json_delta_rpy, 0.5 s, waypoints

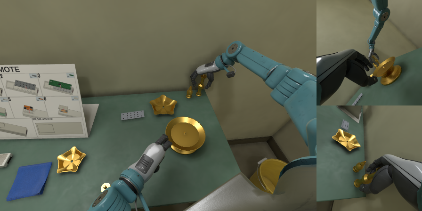R 553 -495 69, -1 0 -100, 79 61 -1, 46, tips 15 16 125, 21 77 125, 4 77 125. L 319 -153 104, 34 -58 -74, -37 64 -67, 30, tips 15 -24 125, 21 -69 125, 4 -69 125. Base. Head -28 49. Camera 140 -36 572, 58 -31 -75, -46 -89 0

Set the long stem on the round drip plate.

{"right": {"position": {"x": 0.1, "y": -0.3, "z": 0.4}, "rotation": {"roll": -0.1, "pitch": 0.0, "yaw": 0.0}, "grip": 0.28, "thumb": {"thumb_x": 0.9, "thumb_y": 10.8, "thumb_z": 0.0}, "index": {"index_x": 0.0, "index_y": -9.3, "index_z": 0.0}, "middle": {"middle_x": 0.0, "middle_y": -9.3, "middle_z": 0.0}}, "left": {"position": {"x": -0.1, "y": 0.2, "z": -0.5}, "grip": 0.32, "thumb": {"thumb_x": -0.1, "thumb_y": -0.1, "thumb_z": 0.0}, "index": {"index_x": 0.0, "index_y": -0.1, "index_z": 0.0}, "middle": {"middle_x": 0.0, "middle_y": 0.4, "middle_z": -0.5}}, "base": {"forward": -0.4, "left": -0.2, "turn_left": 0.0}}
